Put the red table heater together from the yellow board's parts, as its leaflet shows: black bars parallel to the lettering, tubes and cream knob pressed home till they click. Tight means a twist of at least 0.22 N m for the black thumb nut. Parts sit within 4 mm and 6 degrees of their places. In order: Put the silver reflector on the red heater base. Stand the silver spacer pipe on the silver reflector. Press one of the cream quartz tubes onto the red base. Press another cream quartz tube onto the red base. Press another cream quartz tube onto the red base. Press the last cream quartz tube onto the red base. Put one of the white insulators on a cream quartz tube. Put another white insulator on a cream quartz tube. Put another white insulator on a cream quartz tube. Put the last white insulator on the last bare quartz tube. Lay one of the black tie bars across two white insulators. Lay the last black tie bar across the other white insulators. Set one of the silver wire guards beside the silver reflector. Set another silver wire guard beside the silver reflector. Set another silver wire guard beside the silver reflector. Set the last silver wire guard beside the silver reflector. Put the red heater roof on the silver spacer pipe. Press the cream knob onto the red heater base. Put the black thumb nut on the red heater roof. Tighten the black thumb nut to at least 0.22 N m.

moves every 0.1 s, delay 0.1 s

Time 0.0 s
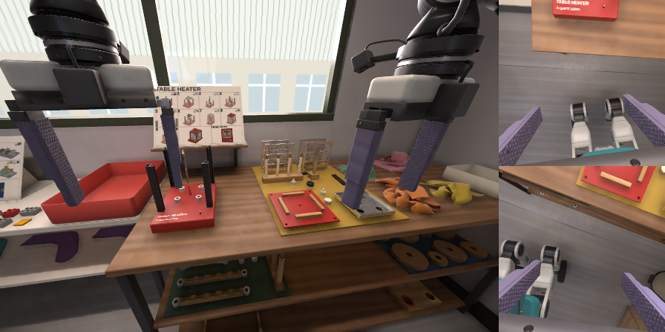C524 R556540309500600500594500535128e611490260 L454537306500600500594500535128e419485242 E479524

hold
R500498500 L500498500
R500492500e500492500 L500492500e500492500
R500484500e500483500 L500484500e500483500
R500477500e500478500 L500477500e500478500
R500473500e499477500 L500473500e502478501
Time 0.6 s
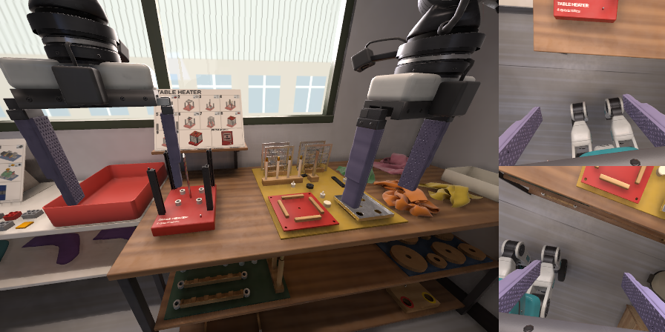C524 R556539309500600500594500535128e610491260 L454536306500600500594500535128e419486242 E479524

R500476500e499478500 L500476500e501479500
R500479500e500479500 L500479500e500480500
R500480500e500479500 L500480500e500480500
R500480500e500479500 L500480500e500479500
R500480500e500479500 L500480500e500479500
